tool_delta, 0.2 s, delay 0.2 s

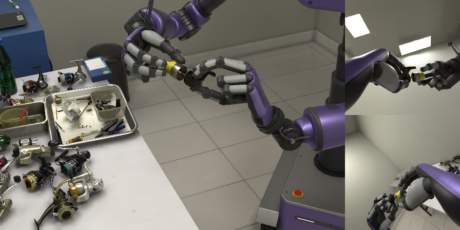R -37 745 1496, 71 12 -69, -69 -8 -72, 55, tips 26 41 217, 42 122 220, 11 123 219, -17 71 112, -38 69 100. L 53 769 1425, -99 -14 1, -14 99 2, 26, tips 26 -55 217, 41 -108 219, 11 -106 219, -17 -76 98, -40 -73 89. Camera 1063, -2 53 85, 100 4 0

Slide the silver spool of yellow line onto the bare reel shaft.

R500499495500500500501t500500500i500500500m500500500r500499504l501500503 L500499500500500500485t502470490i498511496m499517492r500500500l500500500
